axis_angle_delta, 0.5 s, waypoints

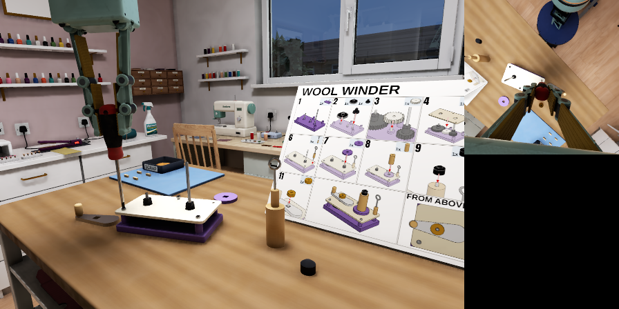R 572 169 217, 0 0 -100, -46 89 0, 31. Base. Camera 208 -296 270, 84 49 -22, 50 -87 -4

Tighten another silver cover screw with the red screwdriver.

position: 0.1 -0.1 0.2; rotation: 0.00 0.00 1.00 24.3; gripper: 0.0
base: 0.0 0.0 0.0
